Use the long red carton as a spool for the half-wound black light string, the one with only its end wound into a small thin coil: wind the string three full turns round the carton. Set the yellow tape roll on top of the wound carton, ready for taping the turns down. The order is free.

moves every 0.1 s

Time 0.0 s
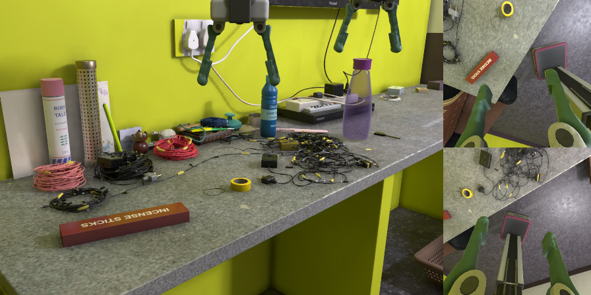C518 R573522469500600500600500498100e615483429 L506531420500600500600500498100e471480372

hold
R500502500 L500502500
R500509500e500509500 L500509500e500509500
R500518500e500519500 L500518500e500518500
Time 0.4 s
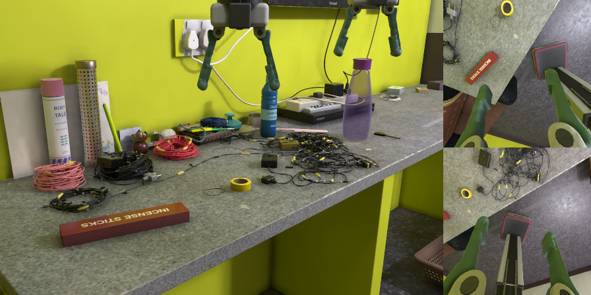C518 R573525469500600500600500498100e615485429 L506535420500600500600500498100e471482372

R500524500e500524500 L500523500e501523501
R500525500e500525500 L500525500e500526501
R500522500e500522500 L501523500e500524500
R500520500e500520500 L500520500e500521500
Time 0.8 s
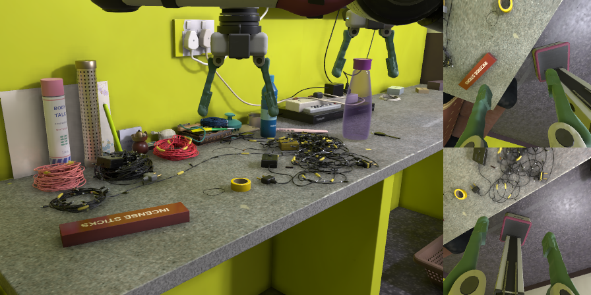C518 R573535469500600500600500498100e615495429 L506545420500600500600500498100e471493372

R501517500e500518500 L500517500e500517500
R501510500e500512500 L500510500e500509500
hold
R500500499
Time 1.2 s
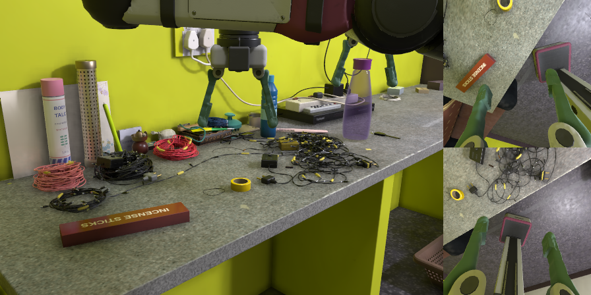C518 R573539469500600500600500498100e615500429 L506549420500600500600500498100e471498372

hold
hold
hold
L501500500
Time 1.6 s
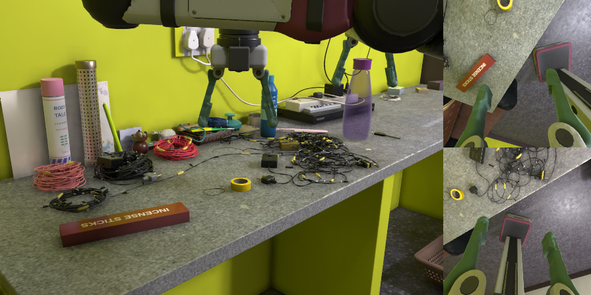C518 R573539469500600500600500498100e615500429 L506549420500600500600500498100e471498372

L504500499500499498500
L508500499499497495500
L513500498499495492500
L518499498498494489500
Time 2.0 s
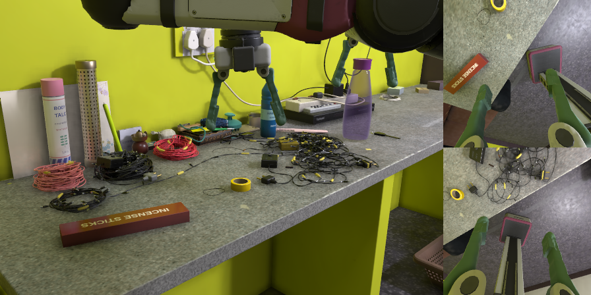C518 R573539469500600500600500498100e615501429 L511549419509600499600491503100e471498372

L523497498497491486500
L527494499497488482500
L530491500496486479500
L533486502494482477500
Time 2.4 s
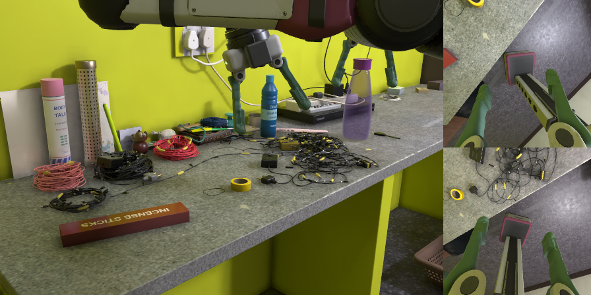C518 R573539469500600500600500498100e615501429 L523545419537593498590464524100e471498370

L533482506492479475500
L531477512490476472500
L528471518487472470500
L521467524485468469500
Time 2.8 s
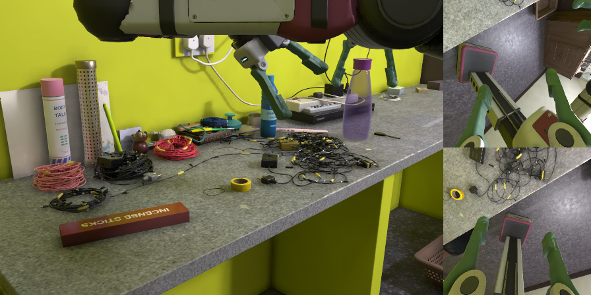C518 R573539469500600500600500498100e615501429 L536534426572569506552441561100e471501369

L511465532483465468500
L500466540480463467500
L486469546477460465500
L470475551474458464500
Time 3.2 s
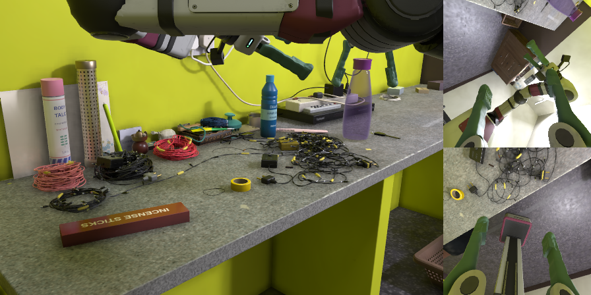C518 R573539469500600500600500498100e615501429 L533520443586535537478459588100e471500365

L455486552472457464500
L441497550470456464500
L428512544468455464500e500501489
L420527534468454463500e500499489
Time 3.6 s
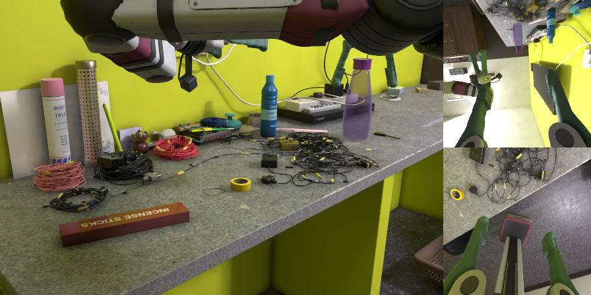C518 R573539469500600500600500498100e615501429 L505521463561519577421526556100e471502361

L415541522467454464500e500501488
L414552508467454466500e500501491
L418559493468455468500e500500492
L426565477468457469500
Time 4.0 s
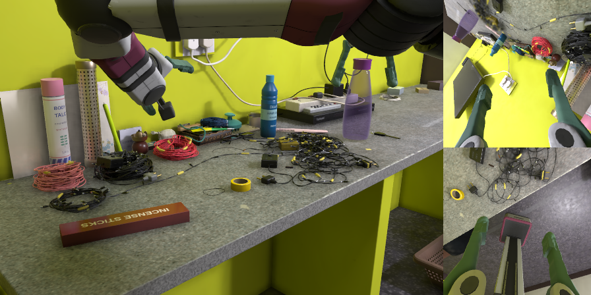C518 R573539469500600500600500498100e615501429 L469544463517540590438576478100e471501356

L436565464469458471500
L446562455469460475500
L456555449470463479500
L468544447471468482500
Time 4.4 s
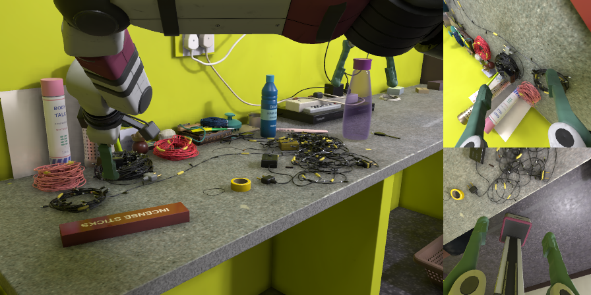C518 R573539469500600500600500498100e615501429 L447569442493575566497566425100e471499354

L476531450472474487500
L484517456473480492500
L491505461474484494500
L497498466477488494500
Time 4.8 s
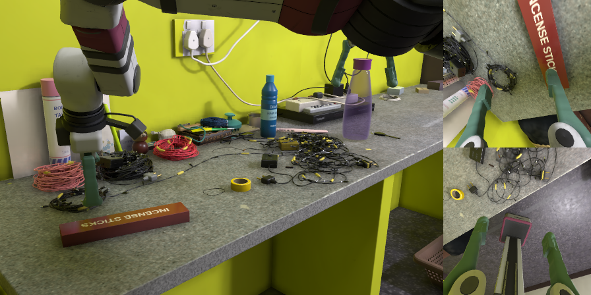C518 R573539469500600500600500498100e615501429 L441576424490595531529533410100e471492359

L501495470480491494500
L504493474483492495500
L506492479486494495500
L507492483488496495500
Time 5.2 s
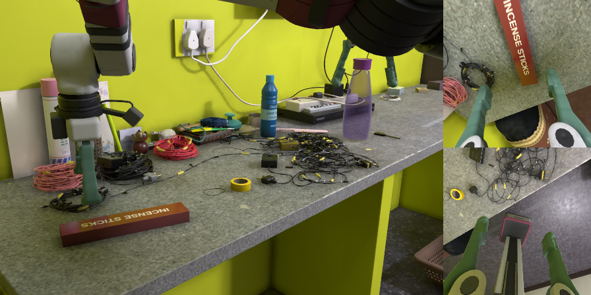C518 R573539469500600500600500498100e615501429 L443574413497600508541509409100e472485364

L506492488491497496500
L505494492494498498500
L503497495496499499500
hold
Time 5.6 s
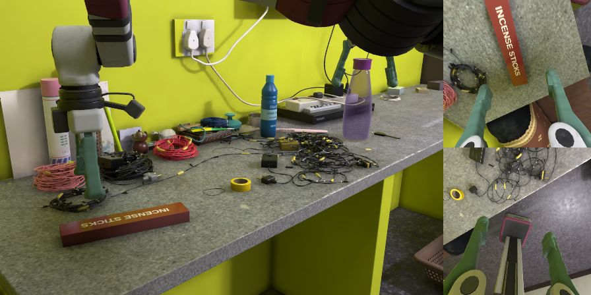C518 R573539469500600500600500498100e615501429 L445572410500600500544500410100e473484365

hold
hold
hold
L500504500500500500468
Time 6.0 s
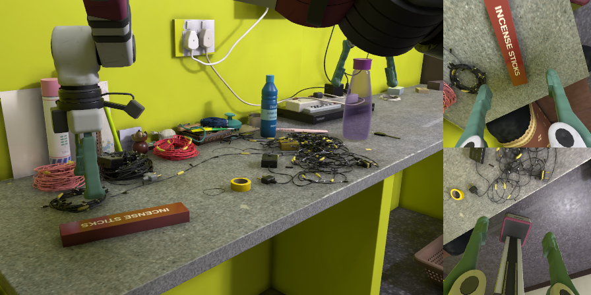C518 R573539469500600500600500498100e615501429 L445572410500600500544500410100e473484365

L500509500
L500514501
L500519501
L500523502
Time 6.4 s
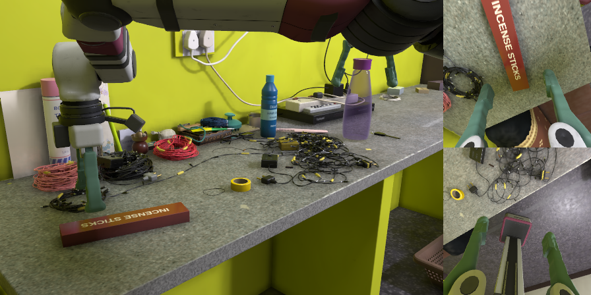C518 R573539469500600500600500498100e615501429 L445579411500600500544499410088e471498360

L501525502
L501523502
L500520501
L500516500
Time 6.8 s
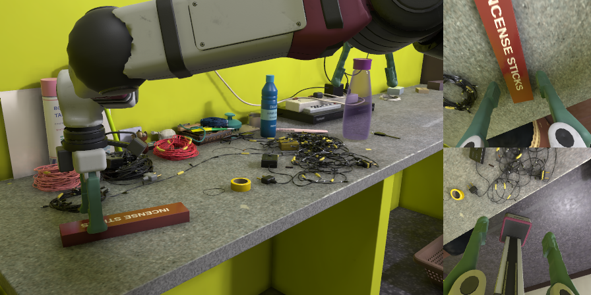C518 R573539469500600500600500498100e615501429 L445589411500600500544499410068e472514358

L501511501
L500505501
L500501500
hold
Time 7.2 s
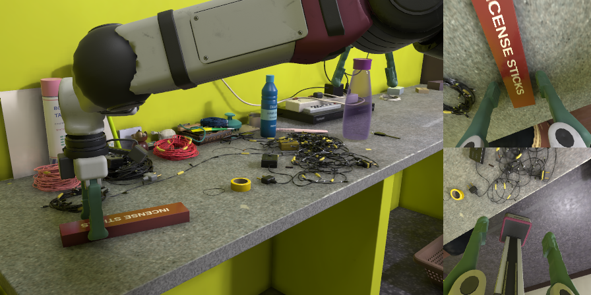C518 R573539469500600500600500498100e615501429 L445591412500600500544500410068e473518359

L500500500501500500500
L500500500
hold
hold
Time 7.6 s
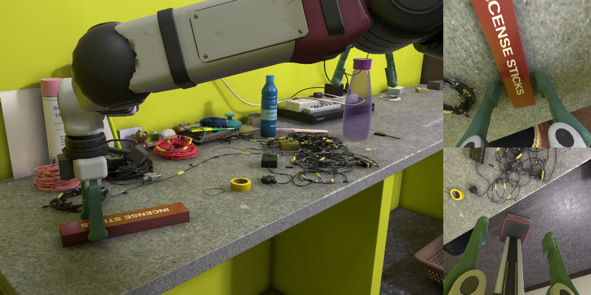C518 R573539469500600500600500498100e615501429 L445591412500600501544500410068e473518358

L500501500
L500503499499500500500
L500504499
L501505500
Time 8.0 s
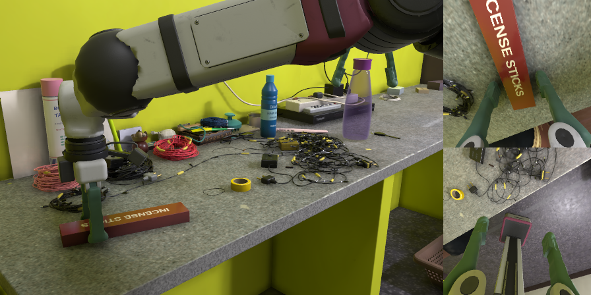C518 R573539469500600500600500498100e615501429 L445592411500600500544500410068e473519359

L500504500
L500504500
L501504500
L501504500
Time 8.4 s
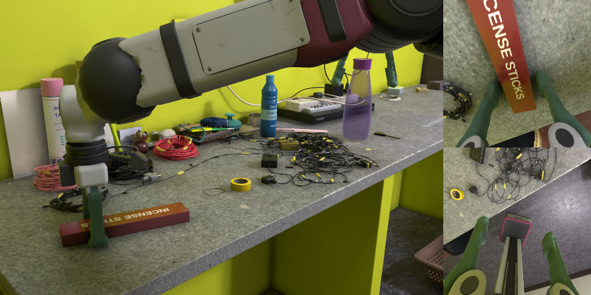C518 R573539469500600500600500498100e615501429 L445594411500600500544500410068e474522359

L500505500
L500500500
hold
hold
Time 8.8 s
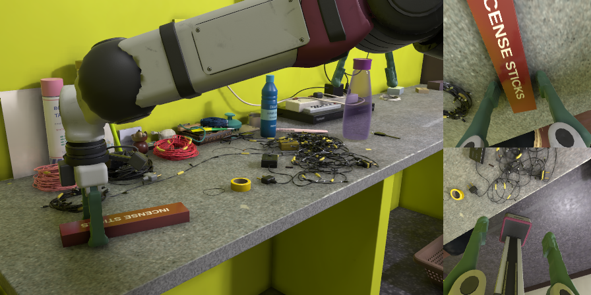C518 R573539469500600500600500498100e615501429 L445594412500600500544500410068e474522359

hold
hold
hold
L500500500500500500460
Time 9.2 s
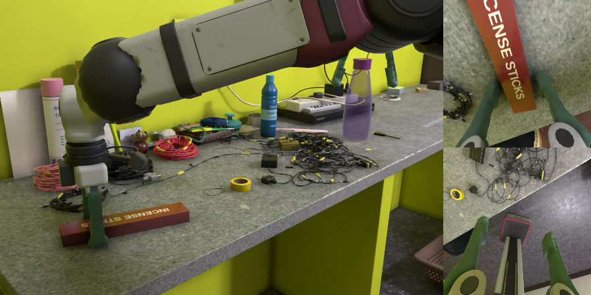C518 R573539469500600500600500498100e615501429 L445594411500600500544500410068e474522359

L500500500500500500460
L500500500500500500460
hold
hold
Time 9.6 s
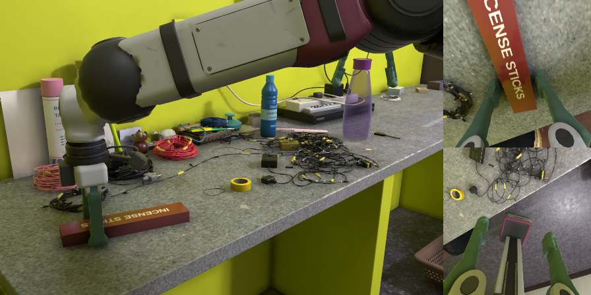C518 R573539469500600500600500498100e615501429 L445594412500600500544500410061e474522359

L500500500500500500460
L501501499500500500460
L501501499500500500460
L500501499500500500490
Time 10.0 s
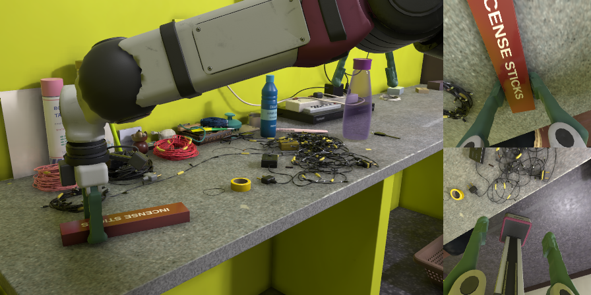C518 R573539469500600500600500498100e615501429 L445594412500600500544500410044e474522359

L500501499500500500490
L500501500500500500490
hold
hold
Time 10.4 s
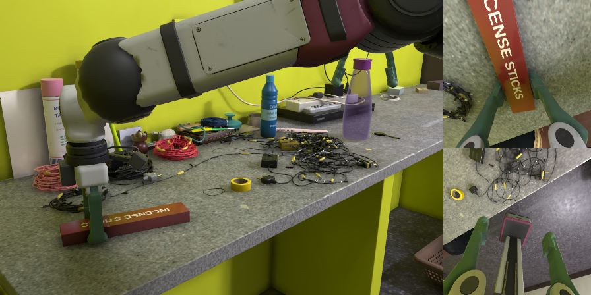C518 R573539469500600500600500498100e615501429 L445594412500600500544500410043e474522359

R503499503501501500500 L500494500
R506497507501502501500 L500488501
R511495511502503502500 L503484504500503500500
R517493516503504502500 L507483508500506500500
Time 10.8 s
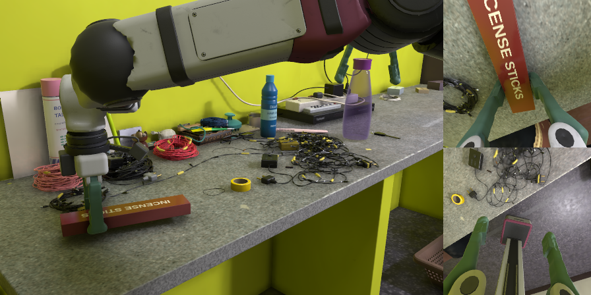C518 R576538473498600503600502495100e617500430 L446589413500600500541500409043e472517358

R522492520503506503500 L510486514500510500500
R525490523503507503500 L513491519500513500500
R528489525504507503500 L516496524500515500500
R529487525505508504500 L518499527500517499500
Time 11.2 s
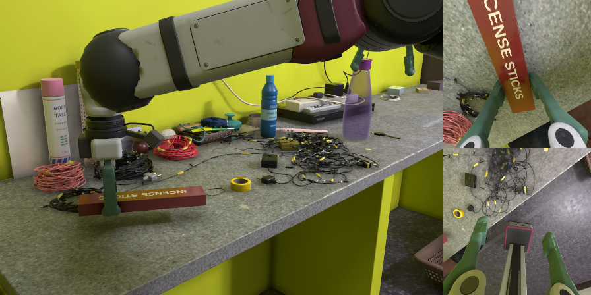C518 R588533483494599508598507484100e625498433 L452586422500600500521500402043e473519363

R531486524505508504500 L518501527500518499500
R533486523505508503500 L518501526500519500500
R532487521505507503500 L518501527500518501500
R530487518505507503500 L518501527501518500500
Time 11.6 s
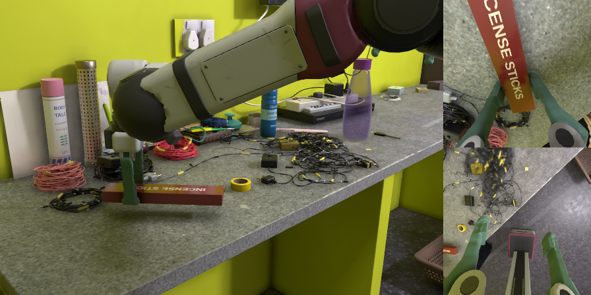C518 R602527493490598516595514474100e635495435 L460586434500600500492500400043e478531373

R526488515504506502500 L519501527500518500500
R522490512504505501500 L519501526500518500500
R516493508503504501500 L518501526500518500500
R511496505 L516502525500517500500
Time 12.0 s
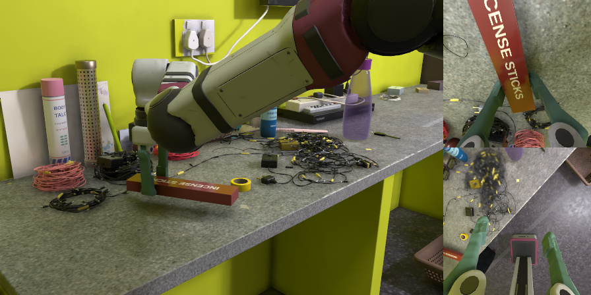C518 R610523498489597522593518468100e641493436 L468587446500600499465500406043e486539386

R505498503501501500500 L514505521501514500500
R501499501 L511508516501511500500
R500500499500500500500 L506511510500507500500
L503512505500503500500
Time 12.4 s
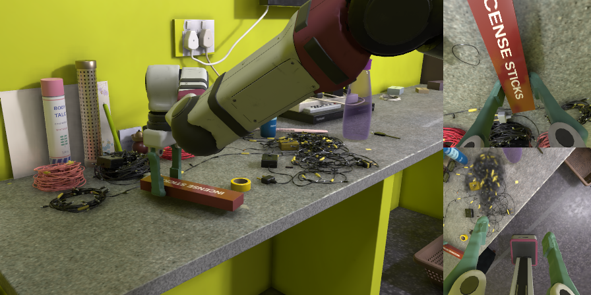C518 R611523499489597522593518467100e642493436 L471591452500600499452500413043e493542394

R500500499 L502510502
L501508500500500500517
L500505499
hold
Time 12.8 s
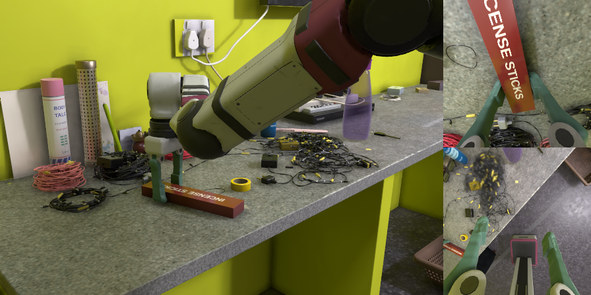C518 R611523498489597522593518467100e642493436 L472594452500600500451500413043e494544395

hold
L500500500500500500500
L500500500
hold
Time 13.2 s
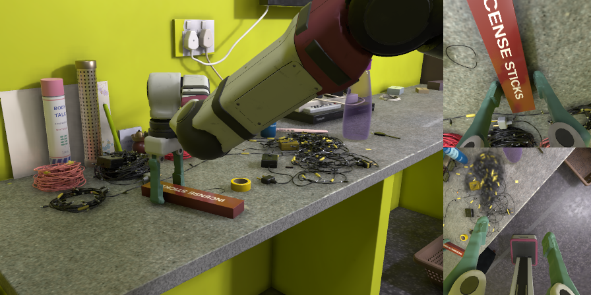C518 R611523498489597522593518467100e642493436 L472594452500600500451500413060e494544395

hold
hold
hold
L500494500
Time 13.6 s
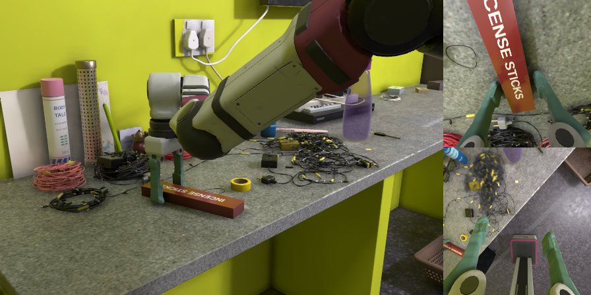C518 R611523498489597522593518467100e642493436 L472594452500600500451500413060e494544395

L500487500
L499482499500498500500
L497481499500496500474
L494483498501493500500
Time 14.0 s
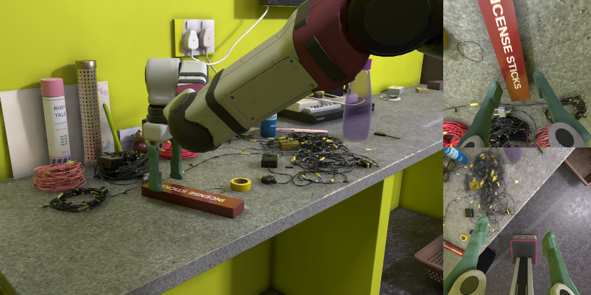C518 R611523498489597522593518467100e642493436 L471586452500600500455500411060e492541394

L493487498501489500500
L490493497500486500500
L488498497500483500500
L488500497501482500500
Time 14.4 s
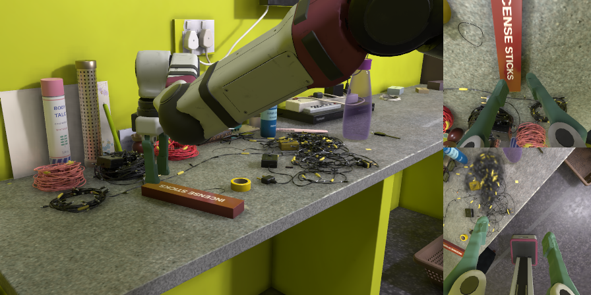C518 R611523498489597522593518467100e642493436 L466583451499600501477501403034e489538393

L488500496501482500500
L487500496501482500500
L487500496501482500500
L488500497501482500500
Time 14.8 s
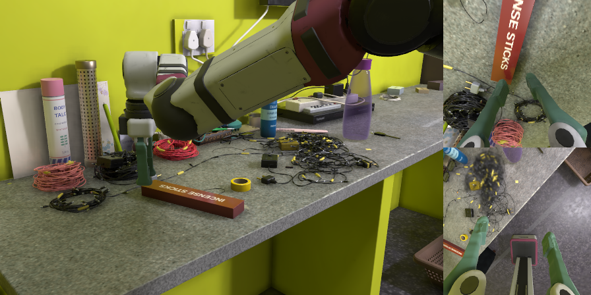C518 R611523498489597522593518467100e642493436 L461584449499600502505502400034e486536392

L488499497501482500500
L487499497501482500500
L487500496501482501500
L488500496501482501500
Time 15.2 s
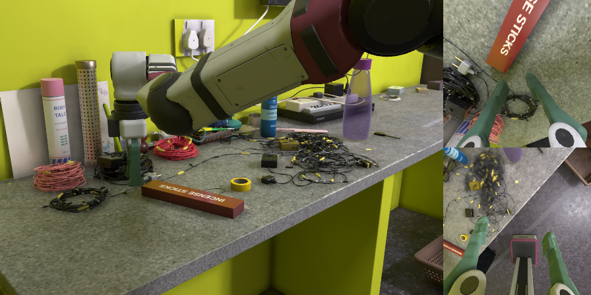C518 R611523498489597522593518467100e642493436 L455584448498600503533504406034e485534391

L488500496501482500500
L487500496501482500500
L487499497501482500500
L488499497501482500500
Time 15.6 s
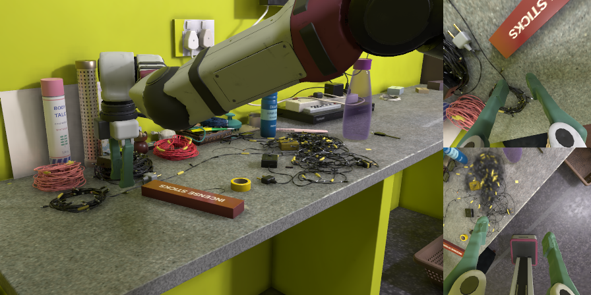C518 R611523498489597522593518467100e642493436 L449583446498600504558505419034e484532391

L488500496501482501500
L487500496501482501500
L487500496501482500500
L488500496501482500500
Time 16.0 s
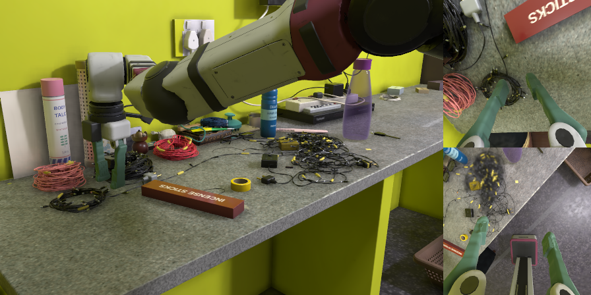C518 R611523498489597522593518467100e642493436 L444584444496600505578506438034e483530392

L488500497501482501500
L488499497500483501500
L490499497500485500500
R500500500 L493500498501488500500
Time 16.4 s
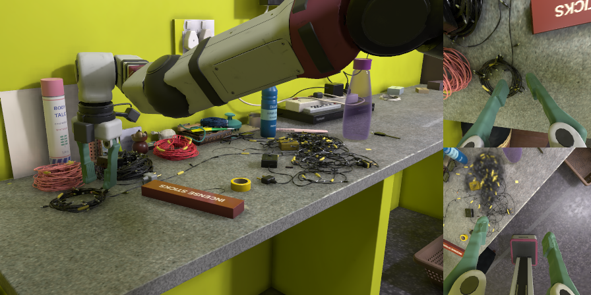C518 R611523498489597522593518467100e642493436 L439583443495600504591506459034e484528395

L494500498501492501500
L497500499500496500500
hold
hold
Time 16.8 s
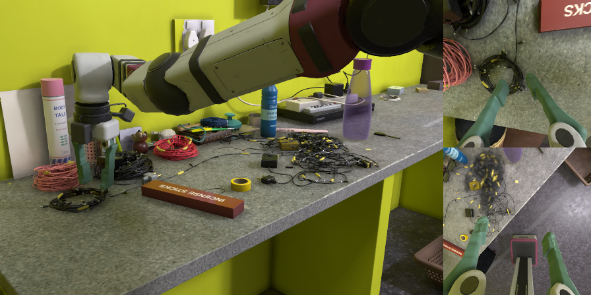C518 R611523498489597522593518467100e642493436 L438584443495600504593506464034e484528396

hold
L500504499
L499509499500500501500
L499513499
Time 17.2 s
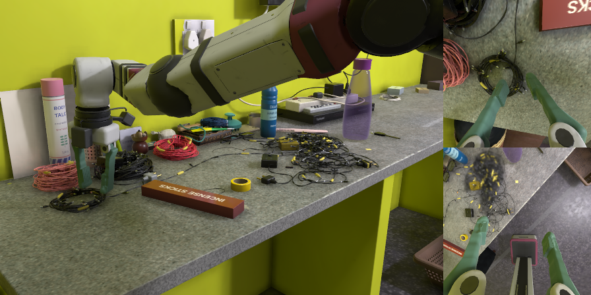C518 R611523498489597522593518467100e642493436 L438586442494600504593507464034e485528396

L499514500
L499514500
L500513500
L500510499
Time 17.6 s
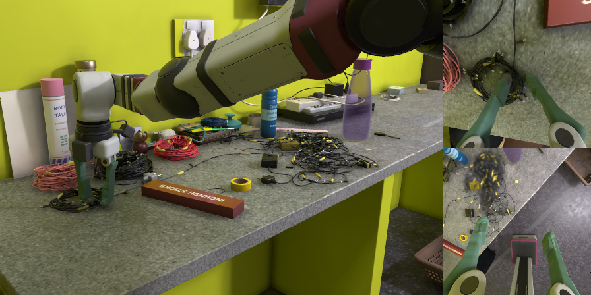C518 R611523498489597522593518467100e642493436 L437592442494600504593507464034e487530399

L500506500
L500503500
hold
L500501500500500500466
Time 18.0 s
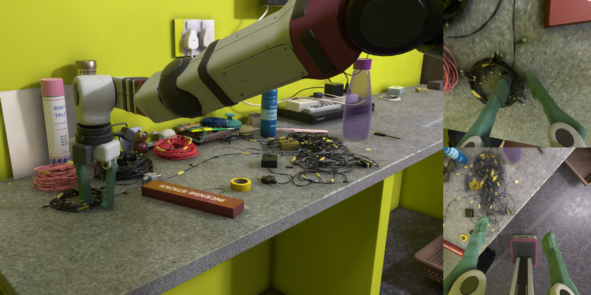C518 R611523498489597522593518467100e642493436 L437593442494600504593507464034e488530400

hold
hold
hold
hold
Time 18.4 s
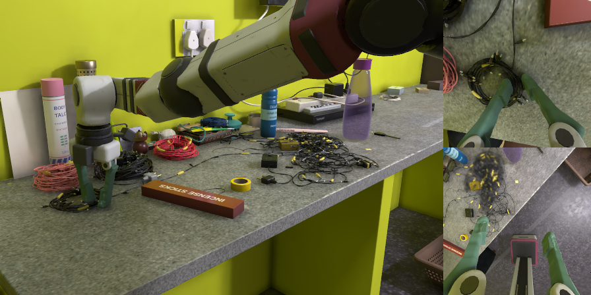C518 R611523498489597522593518467100e642493436 L437594442494600504593507464015e488530401

hold
hold
hold
hold
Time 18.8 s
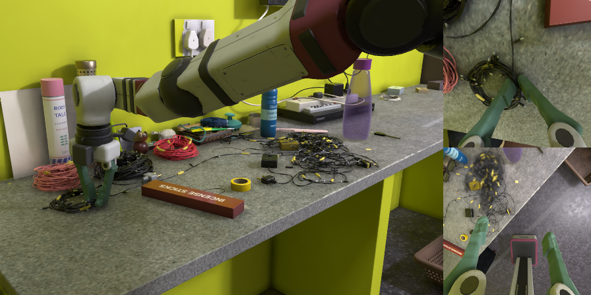C518 R611523498489597522593518467100e642493436 L437594442494600504593507464007e488530401

hold
hold
hold
hold
